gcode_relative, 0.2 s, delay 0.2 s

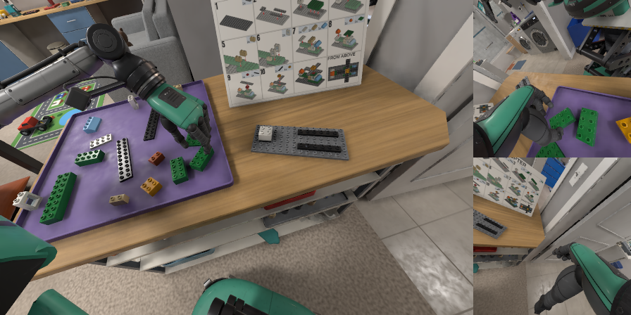R 390 -302 278, 0 0 -100, 100 -1 0, 96, tips 15 -12 123, 21 106 124, 4 106 125, -13 107 122, -28 104 102. L 429 246 60, -1 0 -100, 7 100 0, 28, tips 15 -17 124, 15 -76 125, 7 -43 74, -10 -41 66, -21 -39 60. Base. Camera 233 33 347, 53 30 -79, 34 -93 -13

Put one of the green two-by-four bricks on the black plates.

T2 G91 G1 X0.0 Y0.0 Z0.0 A0.0 B0.0 C0.0 S28.5
